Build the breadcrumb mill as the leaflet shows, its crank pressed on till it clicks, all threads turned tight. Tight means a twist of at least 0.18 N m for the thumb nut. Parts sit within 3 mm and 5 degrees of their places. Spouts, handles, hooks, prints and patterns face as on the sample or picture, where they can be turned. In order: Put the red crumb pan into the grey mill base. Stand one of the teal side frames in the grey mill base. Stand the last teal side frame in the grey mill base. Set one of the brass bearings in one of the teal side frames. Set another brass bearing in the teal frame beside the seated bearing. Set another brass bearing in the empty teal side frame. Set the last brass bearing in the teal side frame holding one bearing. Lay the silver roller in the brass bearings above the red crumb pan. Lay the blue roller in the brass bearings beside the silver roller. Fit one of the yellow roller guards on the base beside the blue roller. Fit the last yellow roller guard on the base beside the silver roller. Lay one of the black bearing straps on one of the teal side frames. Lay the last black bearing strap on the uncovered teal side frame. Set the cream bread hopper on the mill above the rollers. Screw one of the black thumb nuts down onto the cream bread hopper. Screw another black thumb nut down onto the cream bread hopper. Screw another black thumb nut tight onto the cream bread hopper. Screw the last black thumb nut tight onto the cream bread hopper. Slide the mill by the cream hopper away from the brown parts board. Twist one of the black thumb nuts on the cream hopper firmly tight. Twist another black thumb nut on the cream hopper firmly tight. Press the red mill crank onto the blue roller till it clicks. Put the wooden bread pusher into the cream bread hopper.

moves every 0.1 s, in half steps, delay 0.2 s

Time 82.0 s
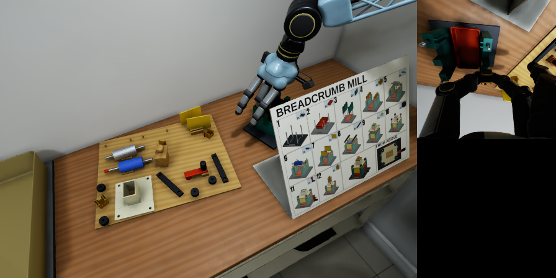C548 R542628402479597508428490431010t500482675i530594676m500515677r470595676e652514351

R501506498
R503504497
R503504497499500497500
R500502500491500491500
R496504505484500486500
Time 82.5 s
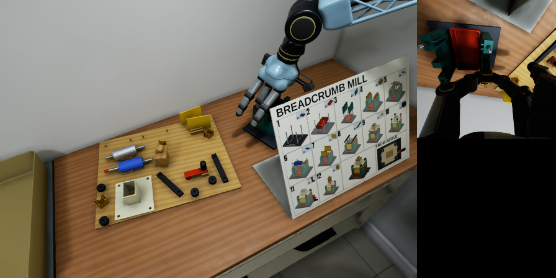C548 R542629401479597508428490431010t500482675i530594676m500515677r470595676e652514351

R493508506481500483500
R493508506482500481500
R494508504486500487500
R496510500
R501510498e498512505
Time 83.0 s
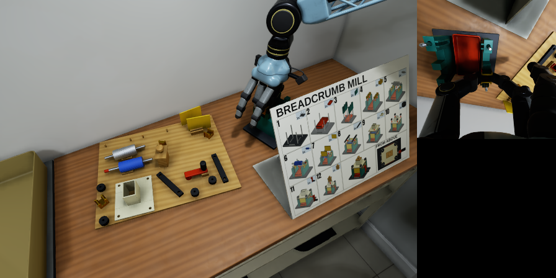C548 R541631402492600494427490432010t500482675i530594676m500515677r470595676e642515356

R502508501e501508503
R499508502e499506502
R500508500e499506502
R501508498e499506502
R500510500e499504502
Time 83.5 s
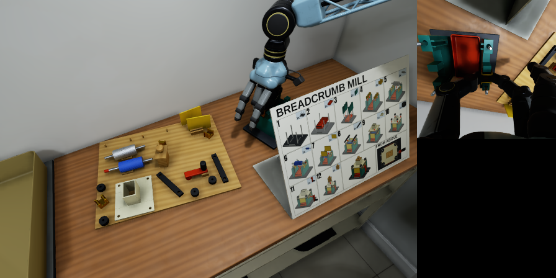C548 R541634402493599493427490433010t500482675i530594676m500515677r470595676e640518358

R500510500e498508504
R500508500
R500500500
hold
hold
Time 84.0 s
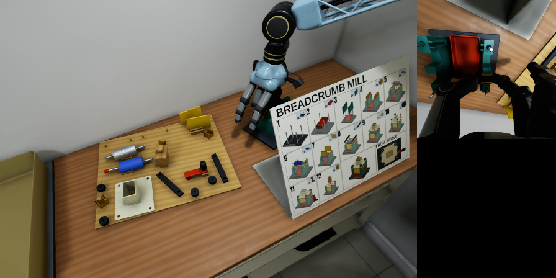C548 R541635402493599493427490433010t500482675i530594676m500515677r470595676e640519359

hold
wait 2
Rt500510496m500483493
Rt500502499m500497499
Rt500499500m500501500
hold
